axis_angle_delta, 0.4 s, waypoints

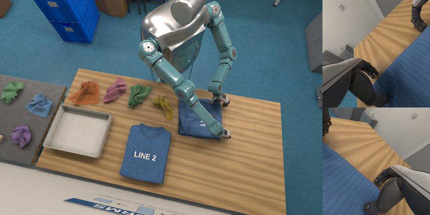R 657 -98 799, -7 -6 -100, 73 68 -10, 60, tips 15 9 124, 21 84 125, 4 84 125. L 492 57 806, -6 -5 -100, -74 -67 8, 60, tips 15 -10 125, 21 -84 125, 4 -84 125. Base. Camera 626 -569 1982, -30 22 -93, 61 79 -1

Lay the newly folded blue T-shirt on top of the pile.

right position: 0.0 0.0 -0.3; rotation: 0.88 -0.43 -0.19 0.2; gripper: 5.9; thumb: 0.1 0.2 0.0; index: 0.0 0.0 0.0; middle: 0.0 0.0 0.0
left position: -0.1 0.0 -0.5; gripper: 6.0; thumb: 0.0 0.0 0.0; index: 0.0 0.0 0.0; middle: 0.0 0.0 0.0
base: 0.0 0.0 0.0
